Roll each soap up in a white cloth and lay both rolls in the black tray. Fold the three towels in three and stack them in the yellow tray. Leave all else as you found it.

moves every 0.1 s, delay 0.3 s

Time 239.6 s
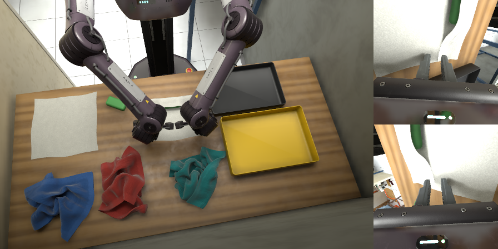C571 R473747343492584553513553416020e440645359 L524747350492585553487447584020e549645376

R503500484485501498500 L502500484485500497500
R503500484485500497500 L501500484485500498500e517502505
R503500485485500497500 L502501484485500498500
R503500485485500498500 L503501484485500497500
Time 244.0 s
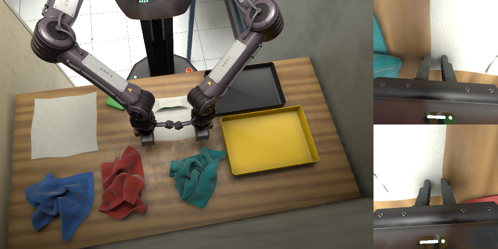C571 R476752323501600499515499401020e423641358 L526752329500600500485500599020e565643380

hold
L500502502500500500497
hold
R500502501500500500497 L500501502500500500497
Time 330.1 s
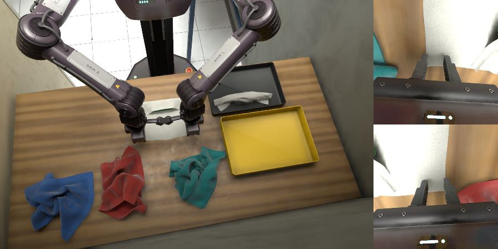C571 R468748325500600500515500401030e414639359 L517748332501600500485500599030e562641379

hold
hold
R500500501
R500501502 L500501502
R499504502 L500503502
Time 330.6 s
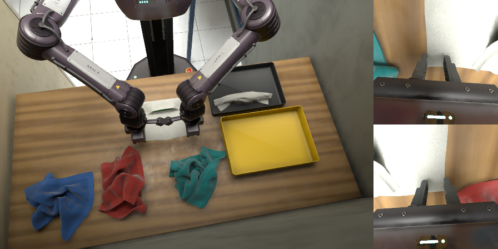C571 R468748325500600500515500401030e414640359 L517748332501600500485500599030e562641379

R499505502500501500500 L500505501
R500505502 L500505501e495502498
R500505501 L500505501
L500503501
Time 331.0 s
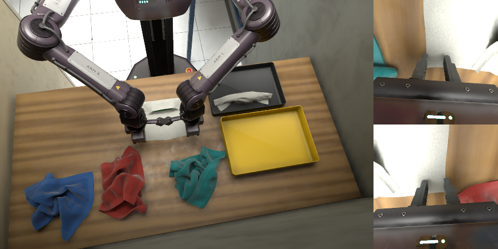C571 R468750325500600500515500401030e414640359 L517749332501600500485500599030e562642379

R500501501
L500500501
R500500502
hold
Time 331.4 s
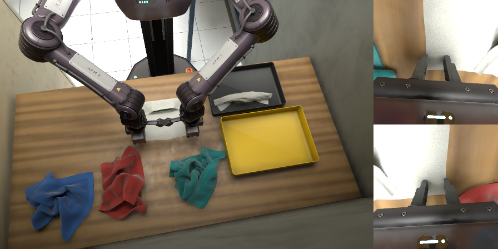C571 R468752325500600500515500401030e415642359 L517752332501600500485500599030e561642379

hold
hold
R500500501 L501501502
R500502501
R500503501 L500501501
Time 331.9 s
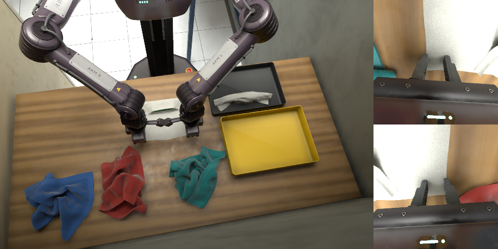C571 R468752325500600500515500401030e415642359 L517752332501600500485500599030e561643379

R500503501
hold
hold
R500503501500500500497 L500501501500500500497
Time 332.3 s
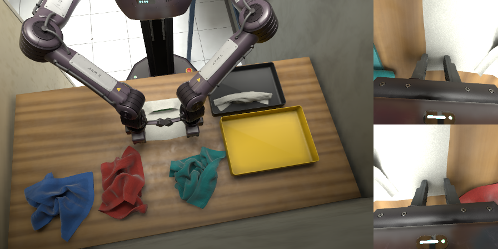C571 R468752325500600500514500401030e415642359 L517752332501600500485500599030e561643379

hold
L500502501
hold
R500502501
R499502501500500500497 L500502501500500500497
hold
R499502501500500500497 L501501501500500500497
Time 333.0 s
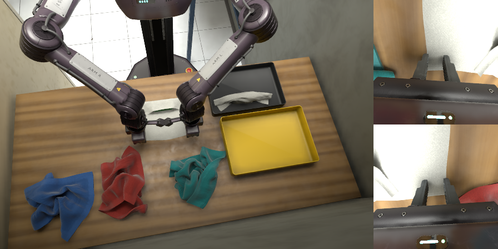C571 R468752325500600500514500401027e415642359 L517752332501600500485500599027e561643378

hold
R500502501500500500497 L500502501500500500497
hold
R499502501500500500497 L500501501500500500497
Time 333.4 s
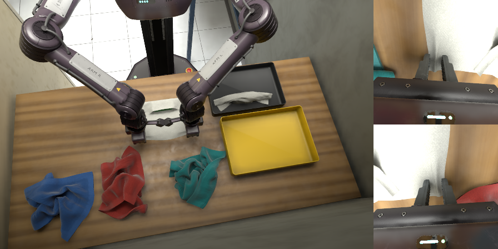C571 R468752325500600500514500401022e415642359 L517752332500600500485500599022e561643379

hold
R499503501500500500497 L501502501500500500497
hold
R499502502500500500497 L501501501500500500497
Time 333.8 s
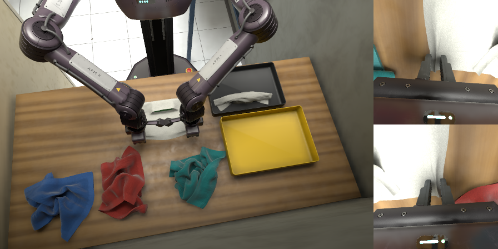C571 R468752325500600500514500401017e414642359 L517752332500600500485500599016e561643379

hold
R500502501500499501497 L500502501500500500497
hold
R500502501501500500497 L500501502500500500497
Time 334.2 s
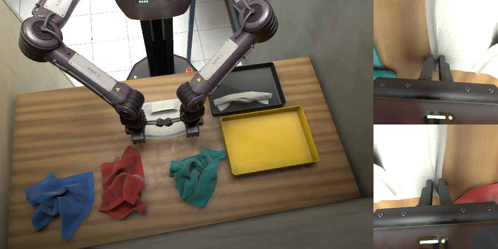C571 R468752325501600500514499401011e414642359 L517752332500600500485500599011e561643379

hold
R499503502500500500500
hold
R499502502 L500502501
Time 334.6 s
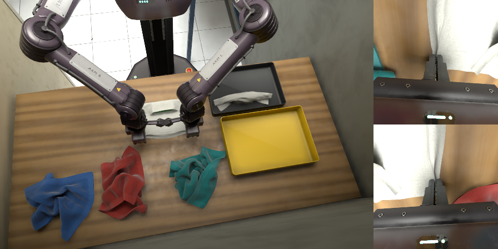C571 R468752325500600500515500401002e415642359 L517752332500600500485500599002e561643379

hold
hold
hold
hold
L501501501
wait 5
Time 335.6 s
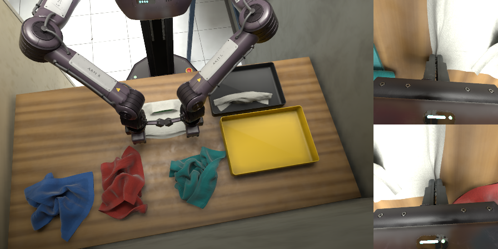C571 R468752325500600500515500401002e414642359 L517752332500600500485500599002e561643379

R499500502 L500499502
R499497503500500500500 L501496503
R499491503498500500500 L501490504498500500500
R498485504 L500485506
R498482507497500500500 L500482508497500499500
R498481508496500499500 L500481508496500499500
R498481509496500499500 L499480509496500499500
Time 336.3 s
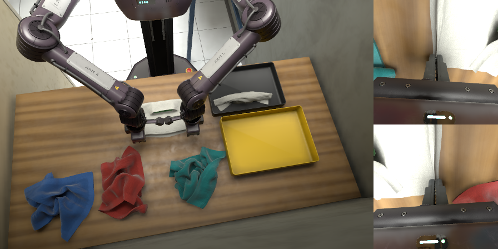C571 R468750325500600498515498401002e413641359 L517749333500600498485502599002e563642379

R498481509495500500500 L499481510495500499500
R498482511495500500500 L499483512495500499500
R498483513495500499500 L499484513495500499500
R497485514494500499500e490489506 L499484514494500499500e506488507
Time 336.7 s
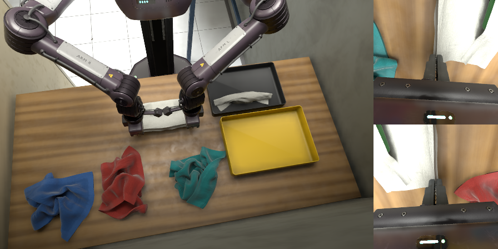C571 R467741329501600492515492401002e408636361 L517741336501600492485508599002e567636382

R497487516494500499500 L498486516494500499500
R497488517495500499500 L498488517495500499500
R497489517495500500500 L498490518495500499500
R496492518495500500500 L497492518495500499500
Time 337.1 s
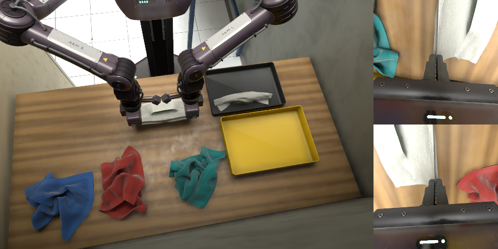C571 R466734334503599484515483402002e402632364 L516734342502599483485517597002e571631386

R496493519494500499500 L497493519495500499500
R496495520494500499500 L497495520495500498500
R496497521495500500500 L497497521495500498500
R497499520495500500500e501497501 L497499520494500499500e496496499
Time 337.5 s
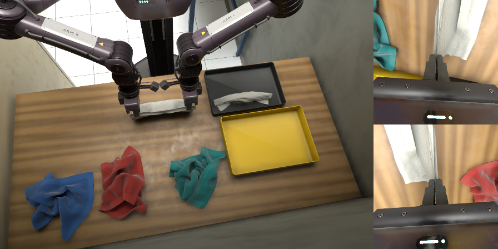C571 R465730343504597474514474404002e397629368 L515730350503597474486526596002e574627389

R497501519495500499500e502497500 L498501519494500499500e495496498
R497503520494500499500 L498503520495500499500
R496505520494500499500 L497506520495500499500
R496508518495500500500 L497508519494500499500
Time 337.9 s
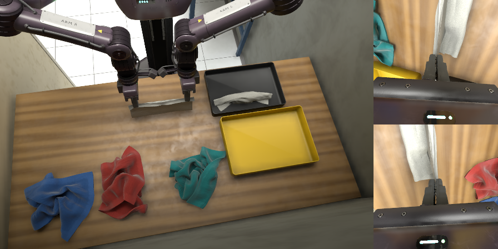C571 R464729350505594468514467407002e396628368 L514729358505594467486534593002e573626389

R497510517495500500500 L497509518494500499500
R498512516494500499500 L498512516495500499500
R498513515494500499500 L498514515495500499500
R498515513495500500500 L498515513495500499500
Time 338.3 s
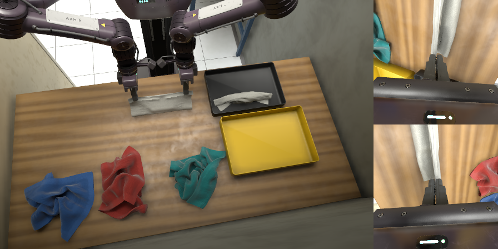C571 R463732358506591460514459410002e399628367 L512732366506591459487542590002e569627386

R498516511495500500500 L498516510495500498500e474514487
R500518508495500499500 L499518508495500498500e473515488
R500519506495500499500 L499518506495499499500e476517490
R500517505495500499500 L499517504495499500500
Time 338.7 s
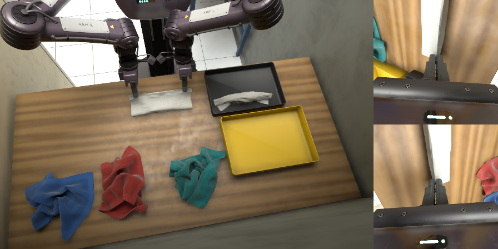C571 R462740365507587451513451414002e410635361 L511739372507587451488549586002e557633379

R501514503496500500500e519514496 L499514503496500499500
R501510502497500500500 L500510502497500499500
R501505501498500500500 L500506501498500500500
R500502501
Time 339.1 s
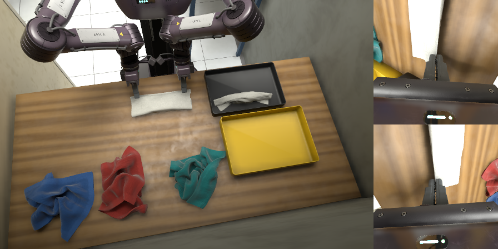C571 R462747366508583445513445418002e419643358 L511747374509583445488556582002e547641376

hold
hold
R501499502500500500520 L500500501500500500520
hold
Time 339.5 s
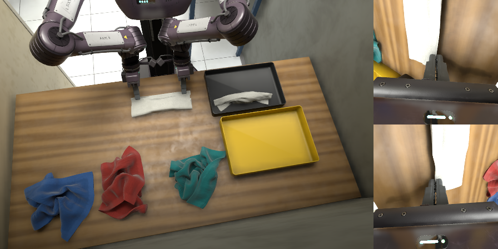C571 R462749366508582444513443419002e421645358 L511749373508582444488557581002e546643375

hold
hold
hold
hold
hold
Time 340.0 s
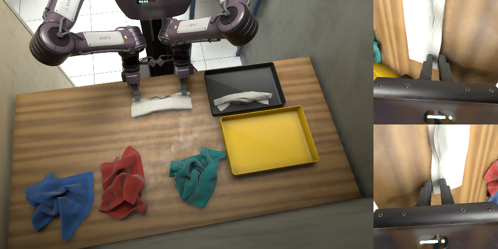C571 R462749366508582444513443419022e421645358 L511749373508582444488557581022e546643375

hold
R500499502 L500499503
R500498504 L500498505
R499496507501500500500 L499496507501500500500e495495500
R499494509502501500500 L499495509502500500500e494489501
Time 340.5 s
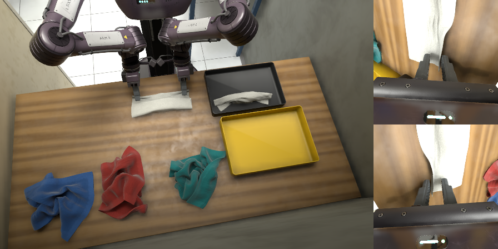C571 R462749366508582444513443419022e421645358 L511749374509582444487557581022e546643375

R499494509502501500500 L498495509502500500500e494489501
R499495510502500500500 L498495509502500500500e496489501
R500496507 L499496507502500500500e499492501
R500497505 L500498505e501496501
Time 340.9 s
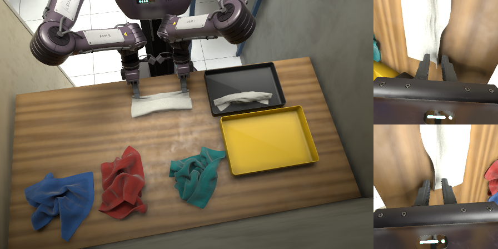C571 R461747369508584446512445417022e422645358 L511747377509584446488555583022e542639376

L500499503
L500499502
hold
hold
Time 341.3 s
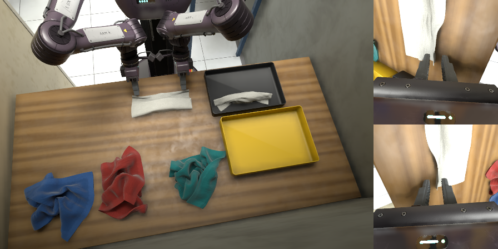C571 R461746371508584447512446417022e422644358 L510746379508585447488553584022e541637376

R500499500502500500540 L501499500501500500540
R501497499504500499540 L501497498503500501540
R501496497506499498540e452494508 L501495495506500501540
R502494494509498497540e435499514 L501494493508500502540
R503493492511498496528e430502523 L501493491510500502540
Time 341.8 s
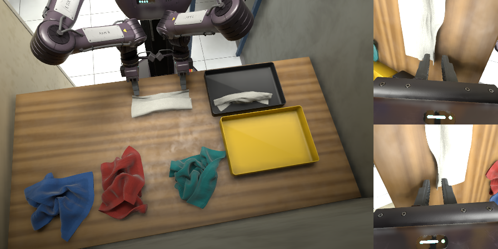C571 R461746371508585449512448415022e417642359 L511746378508585449488552584022e544636376

R503492490512498495500e439504526 L501493491512500502540
R503493489513497494500 L501493489513500503500
R504495489513497494500 L502495488512500503500
R505498488513498495500 L502498487512500503500
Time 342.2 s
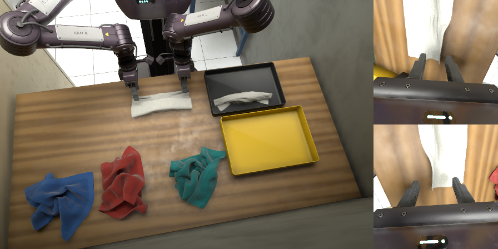C571 R462744367514591462511460409070e390643367 L511743375507592461486540591052e560630381

R505501488513498495500 L502501487512500503500
R504503486513498495500 L502503486511500502500
R504504487513497495500 L501504486511500502500
R504503489511498495500 L501504488510500502500
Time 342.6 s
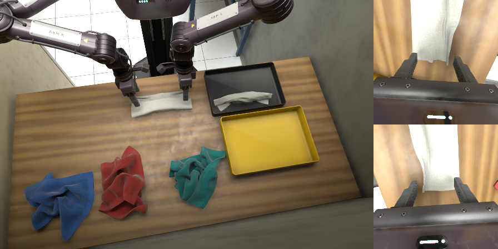C571 R463742362523595481512478403070e380643375 L511742369503598479485521597070e569630385

R504503490509499496500 L501504490508500501500
R503502493507499497500 L501503494505500501500
R502501497505499498500 L501501497503500501500e496500498
L501500499
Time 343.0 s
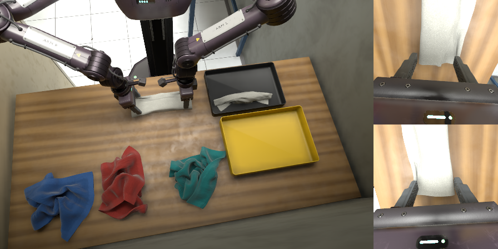C571 R465744355531595500514495401070e379645375 L512744362500600495485505599070e569632384

hold
L501499501500500500500
L501499501
hold
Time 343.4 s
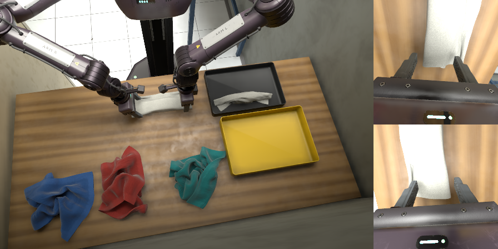C571 R465745354534594506515501401070e380645374 L512745361499600500485500599070e569632384

R500501500 L500502500
R500503500 L499504500
R500505500 L499506500500500499500
R499507500499500500500 L499508499
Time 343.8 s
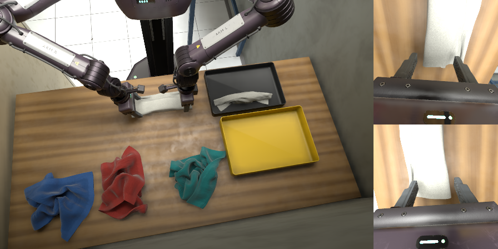C571 R465745354534594506515501401070e380646374 L512745361499600500485500599070e568632384

R499508500 L499509499
R500508500 L500509500
R501507500 L500508501
R501506501 L500506501500500500500
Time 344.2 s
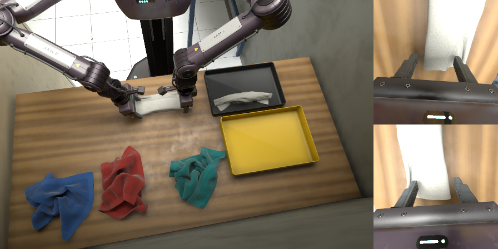C571 R465748353534594505515500401070e380647374 L511748360500600500485500599070e566635382

R500504501 L500504501
R500502501 L501502501
L501501501
hold
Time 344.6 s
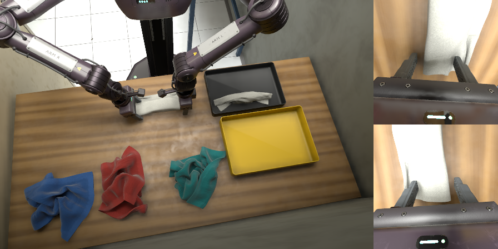C571 R465751353534594505515500401070e381649373 L511751360500600500485500599070e566637381

hold
hold
R500499501500500500497 L500499501500500500497
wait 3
L501499501500500500497
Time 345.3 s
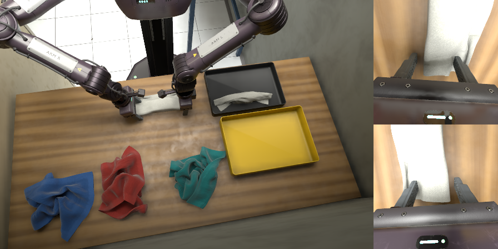C571 R465751353534594505515500401070e381649373 L511752360500600500485500599070e566637381

R501500501500500501497
L501500501500500500497
R500499501500500500497
R500499501 L500500501500500500497
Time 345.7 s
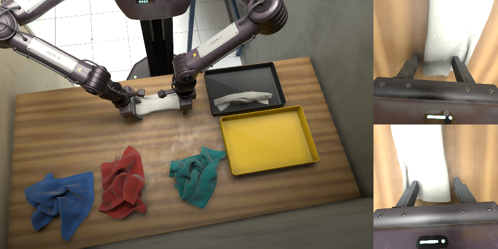C571 R465751353533594505515500401064e381649373 L511752360501600501485500599064e566637381

R500499501499500500497 L500499501
L500499501499500500497
R501500501500500500497
L501499501500500500497
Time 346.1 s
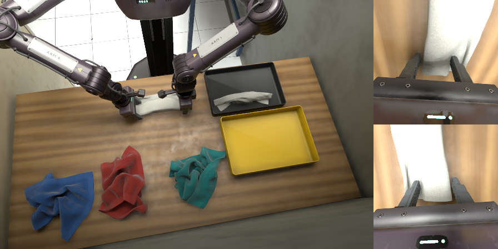C571 R465751353533594505515500401058e381649373 L511752360501600501485499599058e566637381

R501499501500500500497
L500500501500500500497
R500499501500500500497 L500500501
L500499501500500500497
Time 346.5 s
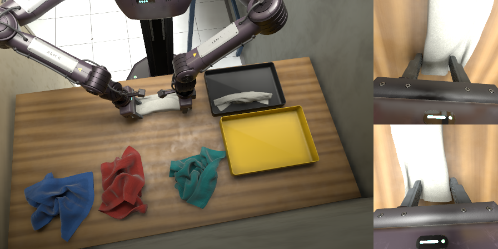C571 R465751353533594505515500401052e381649373 L511752360501600500485500599052e566637381

R500500501500500500497 L501499501
L501500501500500500497
R501499501499500500497
Re504497498 L500500501500500501497
